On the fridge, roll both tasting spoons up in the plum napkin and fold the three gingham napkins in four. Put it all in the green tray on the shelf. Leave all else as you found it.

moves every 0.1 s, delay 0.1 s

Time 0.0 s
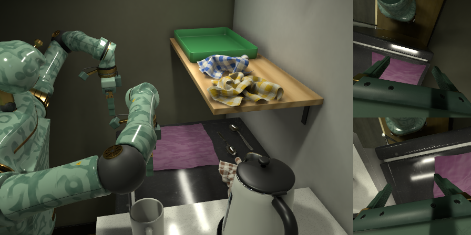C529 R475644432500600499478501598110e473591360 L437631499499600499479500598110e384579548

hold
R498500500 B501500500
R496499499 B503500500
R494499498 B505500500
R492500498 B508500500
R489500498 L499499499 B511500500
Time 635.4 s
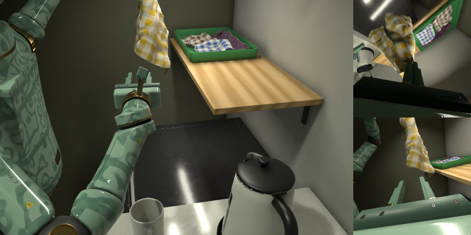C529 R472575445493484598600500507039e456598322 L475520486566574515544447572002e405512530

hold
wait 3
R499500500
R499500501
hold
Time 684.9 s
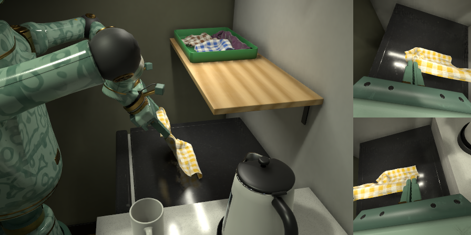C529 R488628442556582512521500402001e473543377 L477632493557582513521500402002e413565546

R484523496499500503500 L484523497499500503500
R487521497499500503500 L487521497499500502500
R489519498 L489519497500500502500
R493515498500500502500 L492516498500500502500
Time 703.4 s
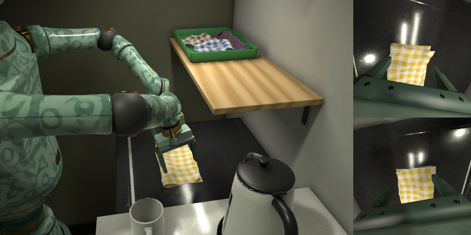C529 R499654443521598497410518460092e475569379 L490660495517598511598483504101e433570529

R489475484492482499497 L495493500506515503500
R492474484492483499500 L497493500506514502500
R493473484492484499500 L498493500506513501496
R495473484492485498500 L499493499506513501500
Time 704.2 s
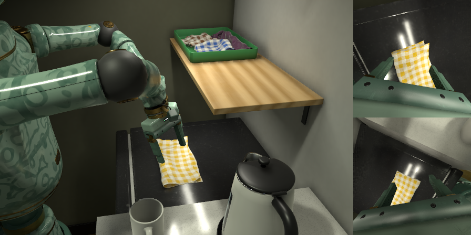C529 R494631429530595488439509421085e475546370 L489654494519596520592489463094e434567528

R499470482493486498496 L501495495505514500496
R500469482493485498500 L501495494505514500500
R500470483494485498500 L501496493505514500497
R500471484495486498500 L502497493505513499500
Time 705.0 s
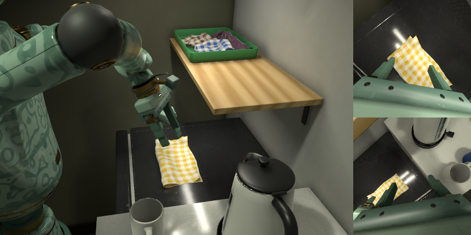C529 R495607415542590490478500402081e468526354 L491652488531593522569495428083e436566526

R502473484499485497500e486482471 L504499486504515498500e505498493
R502473484500484497500 L504499485504515497500
R502473485501484496500 L505499485504515497496
R502473485501484496500 L505500484504515498500
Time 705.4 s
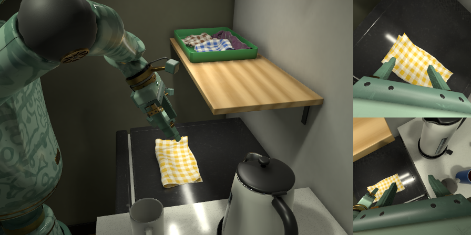C529 R496595408548588501501500400081e461520341 L493652482538590520552497415079e438566523

R503472485500485496500 L505500484504514498500
R504472484500485496500 L504500485504514498500
R504472484500485496500 L503501485503514497497
R504474486501486497500 L502503487501513497500
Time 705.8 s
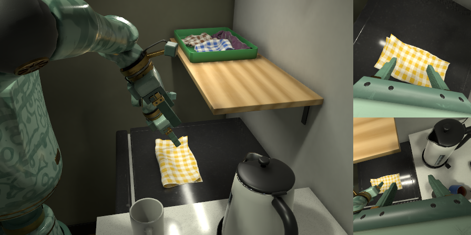C529 R497584402551585512524500403081e454520326 L495652476545588516533501406076e439567521

R504477488501488497500 L502505489500512498500
R504482491501491498500 L502504492500509499500
R502488494500494499500 L501503494500506499500
R501493497500497499500 L500502497500503499500
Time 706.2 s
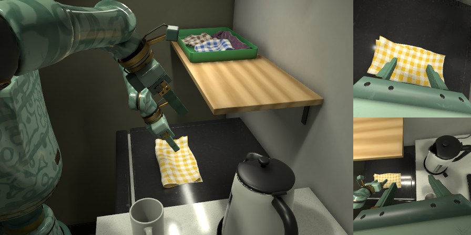C529 R499576398551583521537500407081e449522317 L496654472549587510520500402076e439569521

hold
hold
L500499500
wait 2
L500505500
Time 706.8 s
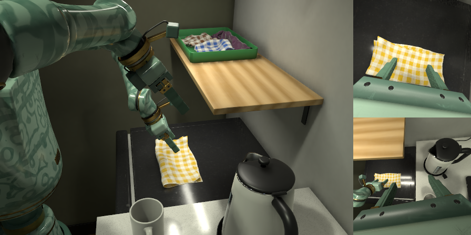C529 R499576397552583521538500407081e448522317 L496654472549587510519500402076e439569521

L500511500
L500517501
L500519501
L500520500
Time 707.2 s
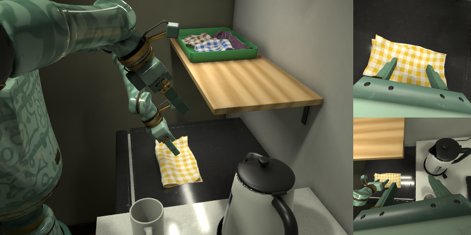C529 R499576397552583521538500407081e449522317 L496659472549587510519500402076e439573519

L500517500
L500513501
L500509501
L500506500
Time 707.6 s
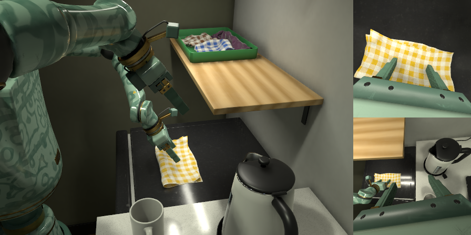C529 R499576397552583521538500407081e449522317 L496666472549587510519500402076e439578518

L500505500
L499506500
L499508500
L500508500
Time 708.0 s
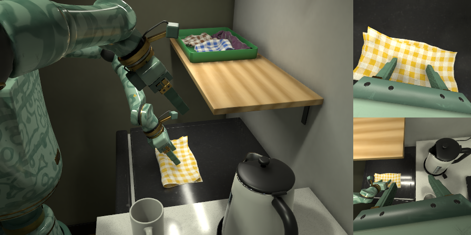C529 R499576397552583521538500407081e449522317 L496669472549587510519500402076e439580517

L500506500
L500504500
L499503500
hold
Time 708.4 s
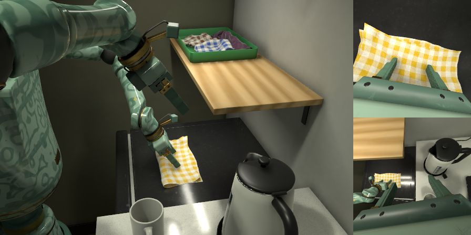C529 R499576397552583521538500407081e449522317 L496671472549586510519500402076e439581517

hold
L499501500500500500490
L499501500500500500490
hold
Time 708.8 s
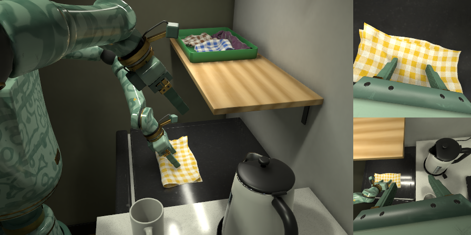C529 R499576397552583521538500407081e449522317 L496671472550586510519500402066e439581517

hold
L500501500500500501493
hold
hold
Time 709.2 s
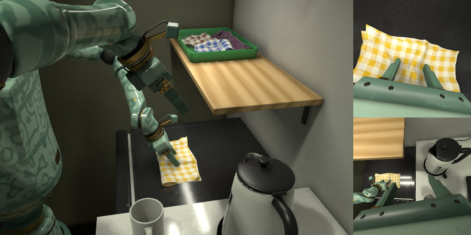C529 R499576397552583521538500407081e449522317 L496671472549587510519500402059e439581517

hold
L499501500500500500492
hold
hold
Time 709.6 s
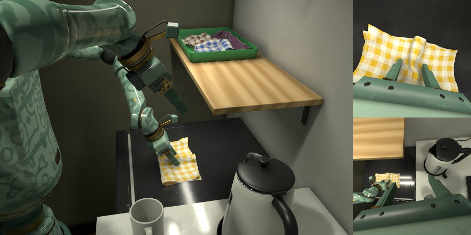C529 R499576397552583521538500407081e449522317 L496671472549586510519500402051e439581517

L499501500500500500492
hold
hold
L500501501500500500492
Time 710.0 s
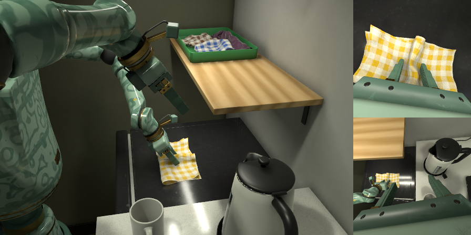C529 R499576397552583521538500407081e449522317 L496671472549586510519500402044e439581517

hold
hold
L499501500500500501492
hold
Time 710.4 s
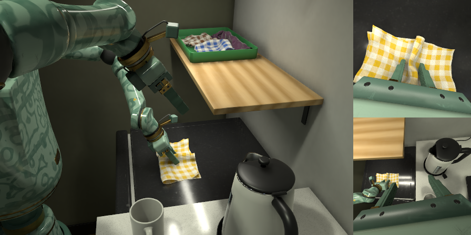C529 R499576397552583521538500407081e449522317 L496671472549586510519500402028e439581517

hold
hold
L500501500500500500493
hold
hold
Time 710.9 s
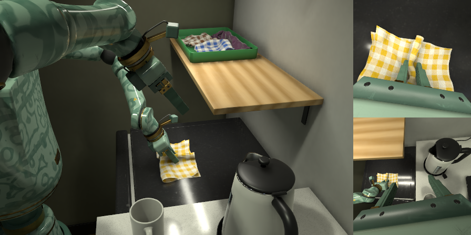C529 R499576397552583521538500407081e449522317 L496671472549586510519500402021e439581517

L499501501
L499501501500500500493
hold
hold
hold
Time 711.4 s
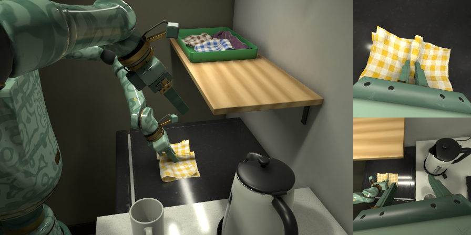C529 R499576397552583521538500407081e449522317 L496671472549586510519500402014e439581517

L500501500500500500495
hold
hold
hold
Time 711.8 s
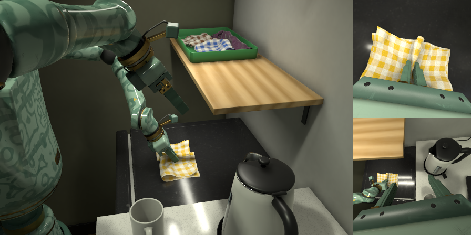C529 R499576397552583521538500407081e449522317 L496671472550586510519500402010e439581517

L500501500500500500495
L500501500500500500495
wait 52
L499496500
L499490500
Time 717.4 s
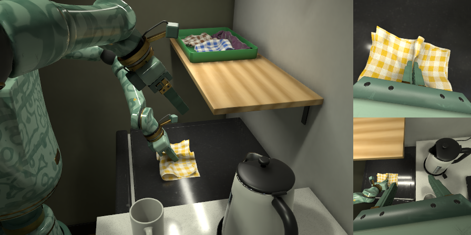C529 R499576397552583521538500407081e449522317 L496671472550586510519500402004e439581517

L499484500
L499480500
L498478500
L498478499
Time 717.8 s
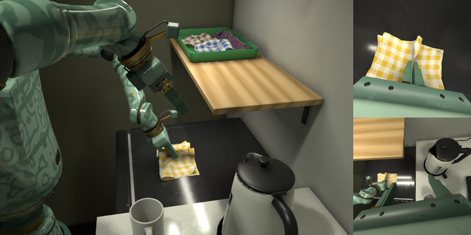C529 R499576397552583521538500407081e449522317 L496664472550586510519500402003e439576519

L498477499
L498477499
L497478499e500482504
L497478500
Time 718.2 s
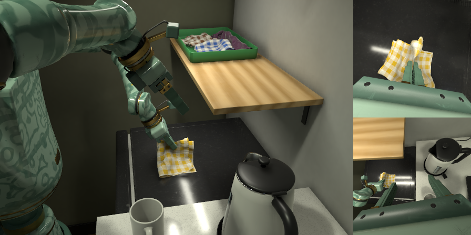C529 R499576397552583521538500407081e449522317 L495655472550586510519500402003e439569521

L498478500
L498477499
L497478498
L497479498
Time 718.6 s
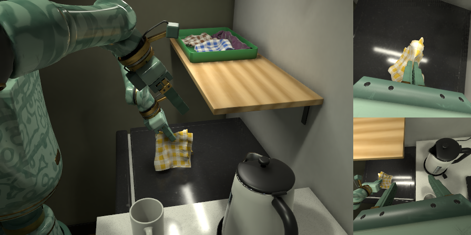C529 R499576397552583521538500407081e448522317 L494646471550586510519500402003e438563523

L498480498
L498483498
L499487498
L499491498
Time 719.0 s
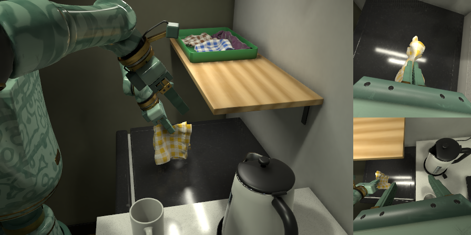C529 R499576397552583521538500407081e448522317 L493638470550586510519500402003e438558523

hold
hold
hold
hold
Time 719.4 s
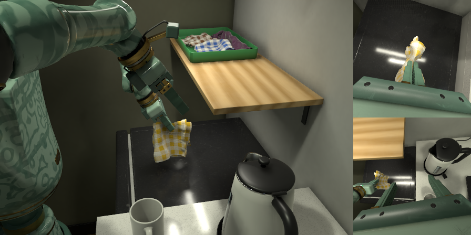C529 R499576397552583521538500407081e448522317 L493637470550586510519500402003e438557523

L500499500
hold
hold
hold
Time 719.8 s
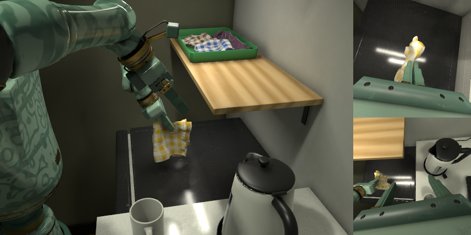C529 R499576397552583521538500407081e448522317 L493637470549586510519500402003e438557523

hold
hold
hold
hold
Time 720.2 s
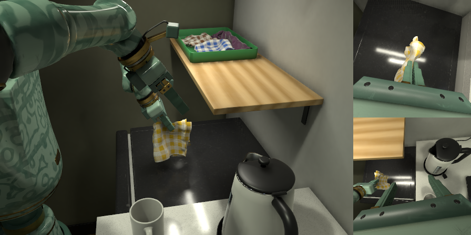C529 R499576397552583521538500407081e448522317 L494637470550586510519500402003e438557523

hold
hold
L500500499496500500500
L500500499493500499500
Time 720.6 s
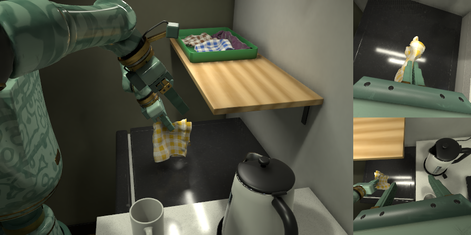C529 R499576397552583521538500407081e448522317 L494637470549587508519498402003e437558524

L500500499490500498500
L501500498487500497500
L502501497485501497500
L501503498485501497500
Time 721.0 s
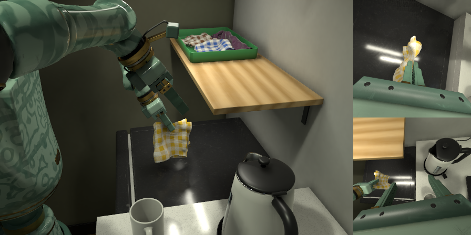C529 R499576397552583521538500407081e448522317 L494637469552585493518481404003e432562530

L500507503485500497500
L498512509485500497500
L497514515488500497500
L496514519491500497500
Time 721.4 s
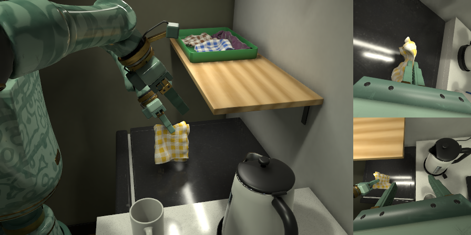C529 R499576397552583521538500407081e448522317 L494641472555580476517461409003e424569538

L496514520494500498500
L496514520496500499500
L495514519
L495515520499500500500
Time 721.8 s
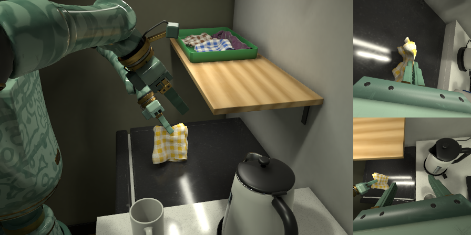C529 R499576397552583521538500407081e448522317 L492647480557577471517455412003e417573543

L496516519
L496517518
L496517518
L496518517
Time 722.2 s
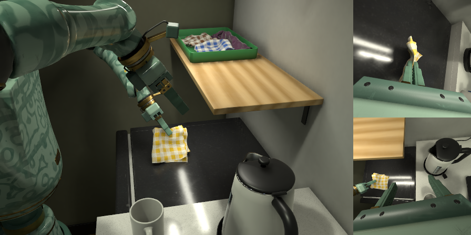C529 R499576397552583521538500407081e448522317 L491655488556577471517455412003e413575545

L497518517
L497518517
L496518517
L497518517
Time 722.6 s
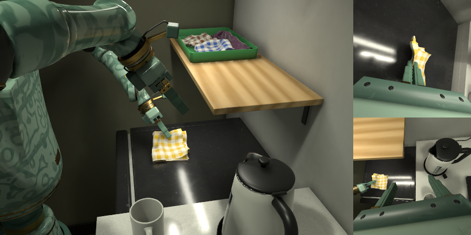C529 R499576397552583521538500407081e448522317 L489662495556577471517455412003e411578546

L497516516
L497513514
L497509511
L498506507
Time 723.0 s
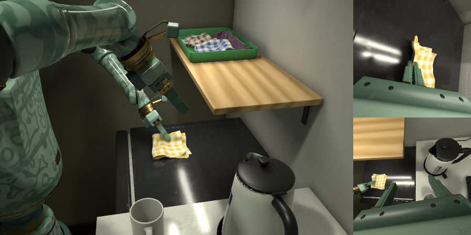C529 R499576397552583521538500407081e448522317 L488668501557577471517455412003e410579546

L499503504
hold
hold
hold
L499499498500500500506
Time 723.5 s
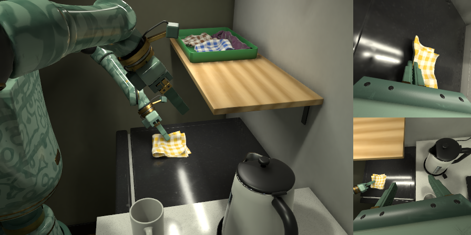C529 R499576397552583521538500407081e448522317 L488669502557577471517455412003e410579546

L500498497500500500511
L500498497
L500498497
L500499498
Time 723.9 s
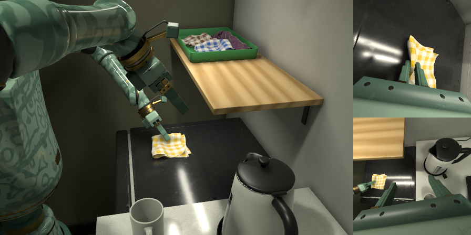C529 R499576397552583521538500407081e448522317 L488669501556577471517455412014e410580546

hold
hold
hold
L499500501500500500495
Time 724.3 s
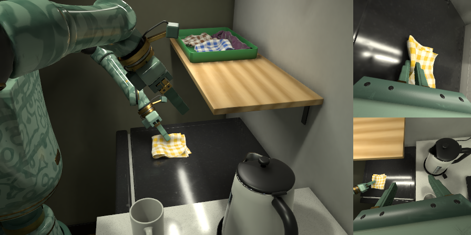C529 R499576397552583521538500407081e448522317 L488668501556577471517455412014e410580546

L499501503500500500486
L499501503
L499501503
hold
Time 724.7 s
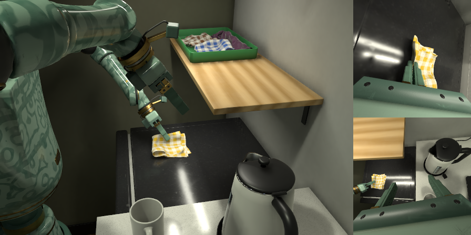C529 R499576397552583521538500407081e448522317 L488669502556577471517455412003e410579546

hold
hold
hold
L501493494
L502484487
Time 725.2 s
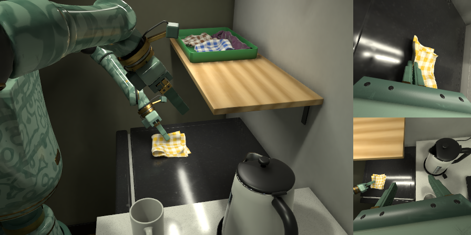C529 R499576397552583521538500407081e448522317 L488668502556577471517455412003e410579546

L502474483
L501468482
L499464483502500500500
L498463485504500500500
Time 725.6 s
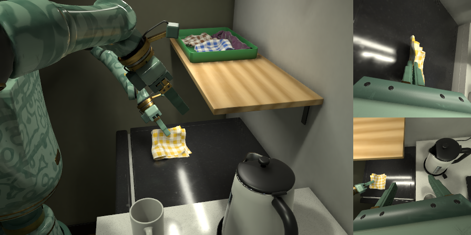C529 R499576397552583521538500407081e448522317 L489656494557578472517456412003e410574547

L497461488506500500500
L497460490506499500500
L496459492506499500500
L496460494506499499500
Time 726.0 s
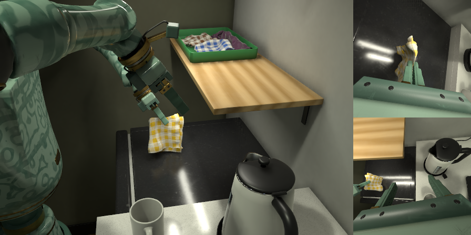C529 R499576397552583521538500407081e448522317 L487639490557579479518463409003e410566548

L495460495506499499500
L495460496506499500500
L495459497506499500500
L496459497505500500500e499474498
